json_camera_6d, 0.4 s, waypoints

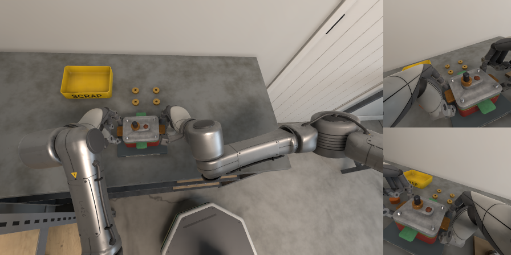R -96 4 626, -50 39 77, -12 -92 39, 28, tips 14 20 134, 17 81 135, 7 47 80, -11 43 71. L -231 10 600, 23 35 91, 12 92 -38, 28, tips 14 -20 134, 17 -81 135, 7 -47 80, -11 -43 71. Base. Camera 1506, 15 -40 -91
{"right": {"position": [-0.096, 0.004, 0.626], "rotation": [-0.856, -0.103, -0.506, -0.117, -0.915, 0.385], "gripper": 0.028, "thumb": [0.014, 0.020, 0.134], "index": [0.017, 0.081, 0.135], "middle": [0.007, 0.047, 0.080], "ring": [-0.011, 0.043, 0.071]}, "left": {"position": [-0.231, 0.010, 0.600], "rotation": [0.966, -0.195, -0.172, 0.118, 0.917, -0.381], "gripper": 0.028, "thumb": [0.014, -0.020, 0.134], "index": [0.017, -0.081, 0.135], "middle": [0.007, -0.047, 0.080], "ring": [-0.011, -0.043, 0.071]}, "base": [0.000, 0.000, 0.000]}

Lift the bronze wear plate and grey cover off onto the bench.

{"right": {"position": [-0.096, 0.004, 0.626], "rotation": [-0.859, -0.092, -0.503, -0.125, -0.916, 0.381], "gripper": 0.021, "thumb": [0.015, 0.026, 0.134], "index": [0.017, 0.076, 0.135], "middle": [0.007, 0.047, 0.079], "ring": [-0.011, 0.043, 0.071]}, "left": {"position": [-0.230, 0.010, 0.600], "rotation": [0.968, -0.181, -0.174, 0.104, 0.919, -0.380], "gripper": 0.023, "thumb": [0.015, -0.025, 0.134], "index": [0.017, -0.076, 0.135], "middle": [0.007, -0.047, 0.080], "ring": [-0.011, -0.044, 0.071]}, "base": [0.000, 0.000, 0.000]}
